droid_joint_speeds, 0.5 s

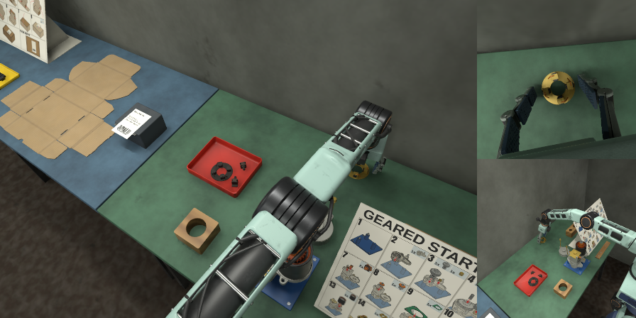R joints 7 81 14 30 -11 53 -12, 811 -25 881, 29 6 -95, 19 -98 0, 86. Torso joints 442. Base. Camera 163 -159 1719, 45 42 -79, 58 -81 -10

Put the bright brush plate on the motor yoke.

[0.00, 0.01, 0.00, 0.00, 0.00, -0.01, 0.00, 0.59, 0.000, 0.000, 0.000, 0.000]
